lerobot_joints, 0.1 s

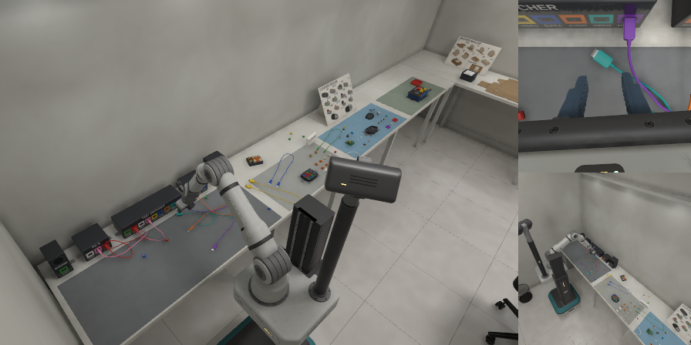R joints 94 52 95 26 10 -35, 32 -665 82, 4 -42 -91, -99 -12 1, 40. Torso joints 585. Base. Camera 617 432 1419, -54 -52 -66, -72 69 6
{"j1.pos": 93.8, "j2.pos": 51.6, "j3.pos": 95.1, "j4.pos": 25.8, "j5.pos": 9.5, "j6.pos": -35.4, "grip.pos": 36, "t1.pos": 584.9, "forward.pos": 0.0, "left.pos": 0.0, "turn_left.pos": 0.0}

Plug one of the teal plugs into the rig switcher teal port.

{"j1.pos": 96.3, "j2.pos": 52.7, "j3.pos": 92.4, "j4.pos": 41.3, "j5.pos": 15.6, "j6.pos": -63.9, "grip.pos": 36, "t1.pos": 584.9, "forward.pos": 0.1, "left.pos": 0.0, "turn_left.pos": 0.0}
